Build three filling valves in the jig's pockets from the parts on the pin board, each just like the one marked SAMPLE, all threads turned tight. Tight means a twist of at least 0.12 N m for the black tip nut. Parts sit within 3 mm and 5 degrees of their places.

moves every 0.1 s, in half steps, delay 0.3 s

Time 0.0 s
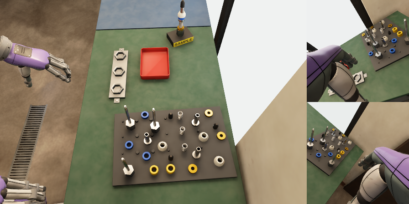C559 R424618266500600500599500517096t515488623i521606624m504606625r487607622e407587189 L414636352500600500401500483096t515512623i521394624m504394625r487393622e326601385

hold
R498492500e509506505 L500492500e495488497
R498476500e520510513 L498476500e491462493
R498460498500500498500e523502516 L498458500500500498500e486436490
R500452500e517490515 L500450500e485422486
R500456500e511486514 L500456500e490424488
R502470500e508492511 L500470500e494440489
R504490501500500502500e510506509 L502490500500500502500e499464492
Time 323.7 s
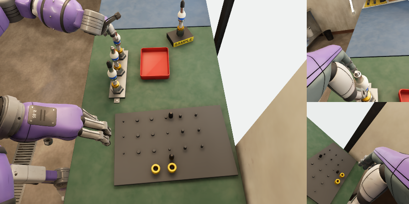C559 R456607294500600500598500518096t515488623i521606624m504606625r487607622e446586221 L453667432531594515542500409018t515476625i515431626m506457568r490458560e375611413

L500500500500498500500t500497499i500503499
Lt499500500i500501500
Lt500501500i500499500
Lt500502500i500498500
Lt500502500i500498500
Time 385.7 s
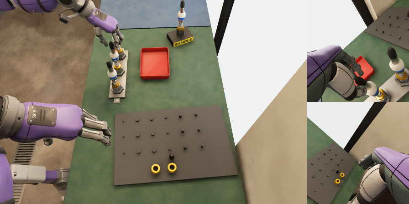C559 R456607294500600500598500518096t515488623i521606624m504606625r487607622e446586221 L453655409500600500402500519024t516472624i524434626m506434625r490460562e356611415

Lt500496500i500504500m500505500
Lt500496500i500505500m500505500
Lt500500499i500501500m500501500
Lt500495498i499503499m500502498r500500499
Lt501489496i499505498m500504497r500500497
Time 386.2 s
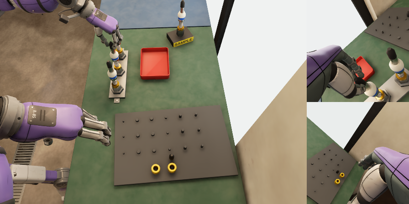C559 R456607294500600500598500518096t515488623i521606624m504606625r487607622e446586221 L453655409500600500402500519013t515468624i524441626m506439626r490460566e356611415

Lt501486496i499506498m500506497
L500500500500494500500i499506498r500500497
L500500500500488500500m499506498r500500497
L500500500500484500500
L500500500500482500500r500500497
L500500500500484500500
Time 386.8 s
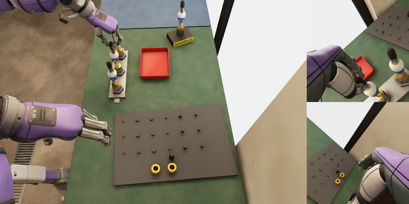C559 R456607294500600500598500518096t515488623i521606624m504606625r487607622e446586221 L453655409500600500402500517010t515466624i524442625m507440625r490460563e356611415

L500500500500486500500t502488496r500499497
L500500502500492500500
L500500500500496500500t503491497r500499498
L500500500t503493498i499504498m500505498r500499499
Lr500499499
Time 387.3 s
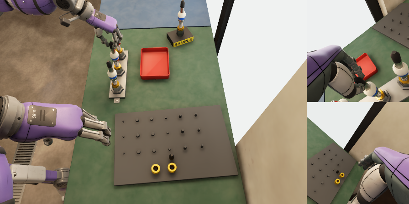C559 R456607294500600500598500518096t515488623i521606624m504606625r487607622e446586221 L453655408500600500400500503010t514466624i524442625m506440625r490459558e355611415

Lt502494499i499503499m500503499
Lt500498500i500501500m500501500
Lt499500500i500500501m500499500r500501501
Lt500501500i500499500m500499500
L500496500t500502500i500498500m500498500
L500480500t500502500i500497500m500498500
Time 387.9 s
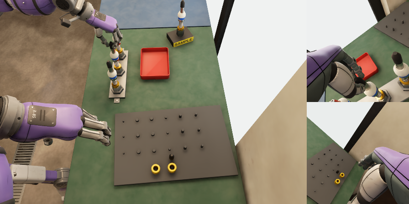C559 R456607294500600500598500518096t515488623i521606624m504606625r487607622e446586221 L453655409500600500400500502012t514467624i524441626m506439625r490458556e355611415

L500462498t500506500i500492500m500494500r500500501
L505458491i500492500m500494500r500501505
L513462480500498500500r500501506
L527480455500494502500t501502500r500501506
Re500502500 L541494430500492502500r500500504e548480498
L552512410500490500500e564476495
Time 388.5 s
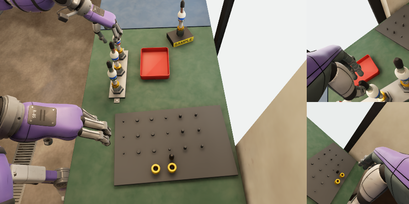C559 R456607294500600500598500518096t515488623i521606624m504606625r487607622e446586221 L453649408501600500400501501024t514472624i524434626m506433625r490459559e356610415

L555520405500490498500t500501500e572478492
L556530399500490500500r500500501
L558532401500488500500
L557536403500488500500
L555540405500490498500
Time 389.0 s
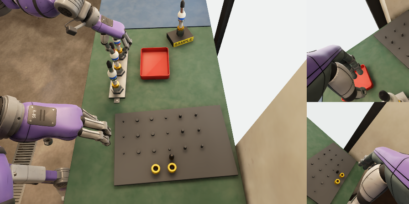C559 R456607294500600500598500518096t515488623i521606624m504606625r487607622e446586221 L464648390500600500400500494028t515474624i524431626m506431625r490460565e369605414

L553542406500490498500e592496458
L553542406498490500500e593500450
L553544408500490500500e592506442
L553548406500490498500e590516434
L552550410500490498500e583520429
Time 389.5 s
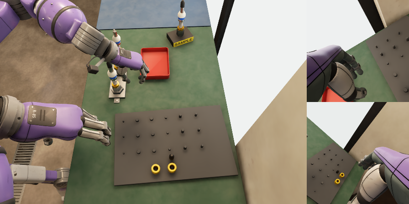C559 R456607295500600500598500518096t515488623i521606624m504606625r487607622e446586221 L479658364500600500401500484029t515475624i524431626m506431625r490460566e394604406

L552552412500490500500e578526422
L552554410500490500500e576530412
L551554408500490498500e568534407
L548548413500490498500e557534407
L547538419500490498500e545530409
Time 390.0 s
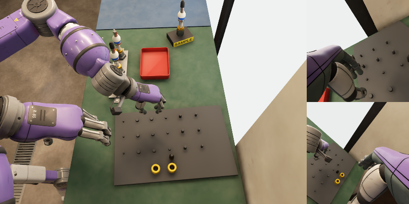C559 R456607294500600500598500518096t515488623i521606624m504606625r487607622e446586221 L493671340499600500403499475029t515475624i524431626m506431625r490460566e417607388

L536530437500492500500e532526426
L527518455e521516444
L514510475500498498500
L508502488500498498500
L503502495
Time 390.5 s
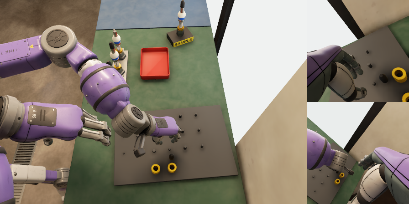C559 R456607294500600500598500518096t515488623i521606624m504606625r487607622e446586221 L505682318499600500406499467029t515475624i524431626m506431625r490460566e431616364

hold
L500500500
hold
L500502500
L504512487
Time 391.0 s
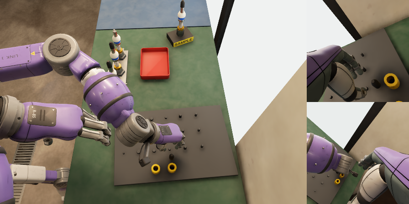C559 R456607294500600500598500518096t515488623i521606624m504606625r487607622e446586221 L507684315500600500406500466029t515475624i524431626m506431625r490460566e433617360

L506524475
L507536472
L507540481
L503536491
L500526498
L500516500
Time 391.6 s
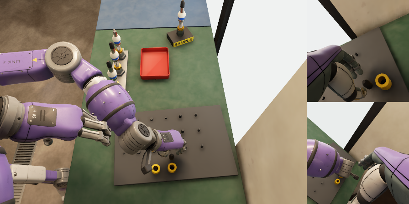C559 R456607294500600500598500518096t515488623i521606624m504606625r487607622e446586221 L508689310500600500406500466029t515475624i524431626m506431625r490460566e434620355

hold
L500500500
hold
Lt500498500i499504500m501503500
Lt500496500i499506500m501505500
Li500506500m500505500
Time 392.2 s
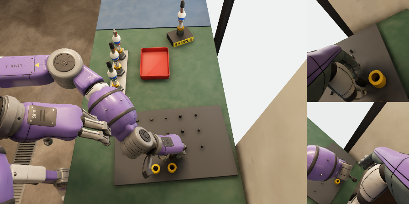C559 R456607294500600500598500518096t515488623i521606624m504606625r487607622e446586221 L509694310500600500406500466029t515475624i524431626m506431625r490460566e434624353

Lt500496501i500506500m500506500
Lt500497501i500506500m500506500
Lt500496500i500506500m500506500
Lt500494500i500507500m500506500
Lt500498499i500502499m500506499
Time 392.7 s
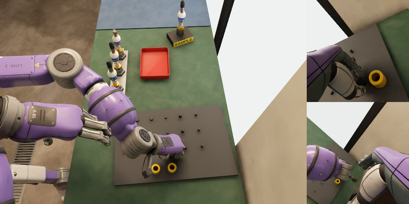C559 R456607294500600500598500518096t515488623i521606624m504606625r487607622e446586221 L509694310500600500406500466017t515470625i524439626m506438626r490460566e434624353

Lt500494499i499503499m500502499
Lt501489497i499504498m499503498r500500498
Lt501488497r500500497
L500498500t501490497i499505498
L500494502r500500497
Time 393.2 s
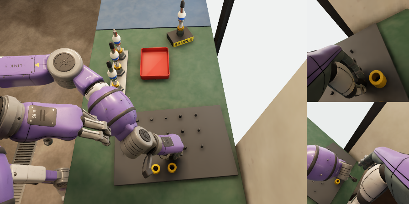C559 R456607294500600500598500518096t515488623i521606624m504606625r487607622e446586221 L509694310500600500406500466012t515469625i524443626m507443626r490460566e434624353

L497482509500498500500m500504498r500500497
L491470518500494500500e498474523
L478456540500486500500i499506498r500500497
L468450564500480500500
L461446580500476500500t501490497i498507498r500499497
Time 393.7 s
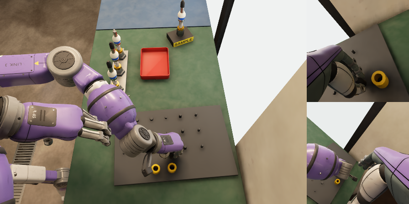C559 R456607294500600500598500518096t515488623i521606624m504606625r487607622e446586221 L508692311500600500406500465010t515468625i524442626m506443625r490460561e434623354

L456448589500474502500t501489497m500504498e472462574
L455448591500472502500t501488496r500499498e467462570
L455450593500472502500i499508497r500499499e463466569
L455452593500470500500r500499499e458468566
L453456593500470502500r500499499
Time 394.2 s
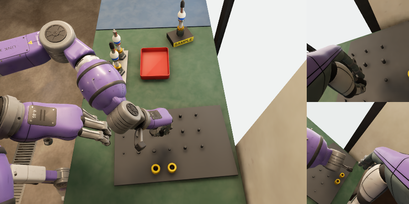C559 R456607295500600500598500518096t515488623i521606624m504606625r487607622e446586221 L499679329500600500415500447010t515468625i524442626m506443625r490459557e429614370

L453452595500470502500
L453456593500472502500
L455456591500472500500e450478551
L453456595500470502500e446476550
L455456595500470502500e445482546
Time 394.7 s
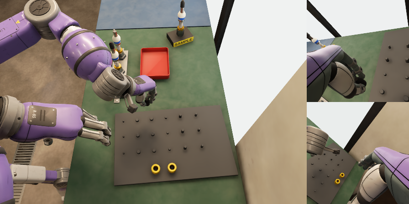C559 R456607294500600500598500518096t515488623i521606624m504606625r487607622e446586221 L487666353500600500432500427009t515467624i525443626m506443625r490457556e418607387

L453456595500472502500e444486542
L455460591500472500500e444486538
L453462593500470500500
L453464595502470502500
L453466595502472502500
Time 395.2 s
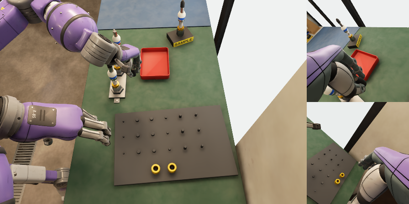C559 R456607294500600500598500518096t515488623i521606624m504606625r487607622e446586221 L475655378500600499452500412009t515467624i525443626m506443625r490457556e403602400

L453470595500470500500
L452478597500470500500e449502525
L452490597500470502500e452504518
L450502602500468502500e454508518
L453516595502470500500e460512515
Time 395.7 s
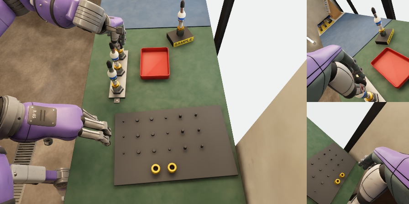C559 R456607294500600500598500518096t515488623i521606624m504606625r487607622e446586221 L462646402501600499478499402009t515467624i525443626m506443625r490457556e388601408

L459522584502474500500
L468524564500480500500
L479520544500486500500
L488512524
L492506514502496500500
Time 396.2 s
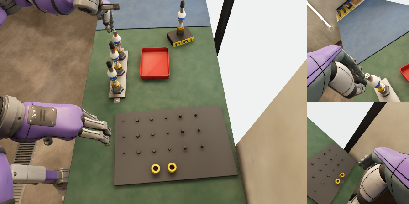C559 R456607294500600500598500518096t515488623i521606624m504606625r487607622e446586221 L450648427500600500504500400009t515467624i525443626m506443625r490457556e377603412

L497502505
Lt502489497i497508497
hold
hold
L508500501502500502500
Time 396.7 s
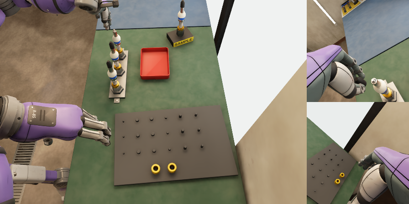C559 R456607294500600500598500518096t515488623i521606624m504606625r487607622e446586221 L448651432500600500509500400009t515467624i525443626m506443625r490457556e374605413

L514500500
L520500501504500501500
L524500500506500499500
L520502501
L514502502504500499500
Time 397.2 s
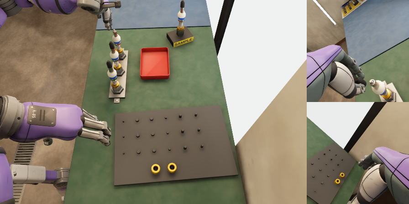C559 R456607294500600500598500518096t515488623i521606624m504606625r487607622e446586221 L450651432500600501509501400010t515468624i523443626m506443625r490457556e376605413

L508506501
L502512500
L500514500
L500514500
L500508500
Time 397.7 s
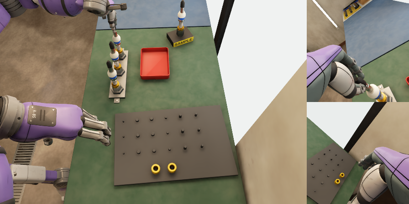C559 R456607294500600500598500518096t515488623i521606624m504606625r487607622e446586221 L454652432500600505509505401010t515468624i523443626m506443625r490457556e380605412

hold
hold
L500500500494508501500
L498500500490522500500
L498500500492554499500
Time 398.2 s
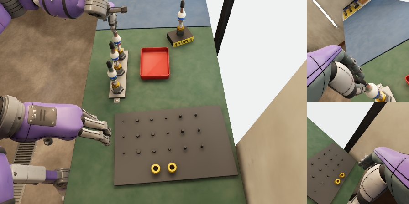C559 R456607294500600500598500518096t515488623i521606624m504606625r487607622e446586221 L454654432500600505509505401010t515468624i523443626m506443625r490457556e380606412

L498500500496588501500
L498500500500606500500
L498500498500608500500
L498500498500608500500
L498500500500606498500t500488497
